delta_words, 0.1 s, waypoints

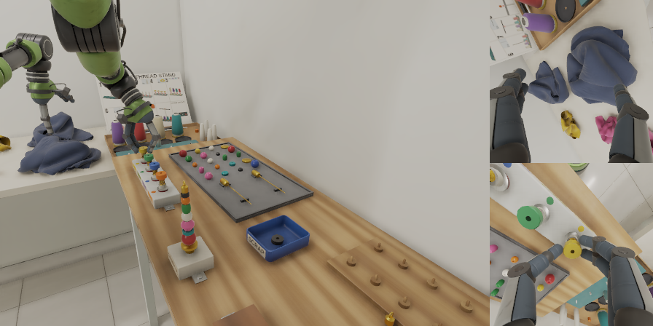R -317 339 883, 0 100 0, -97 0 24, 24, tips 0 -21 145, 12 20 146, -12 20 146. L -647 271 1029, -5 83 56, -10 55 -83, 126, tips 0 75 145, 12 -74 147, -12 -74 147. Base. Camera 419, 0 40 92, 100 -1 0

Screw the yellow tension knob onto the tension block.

R right 1 away 1 ccw 10t500501500i500500500m500499500 L away 1 tipaway 0 B500500500
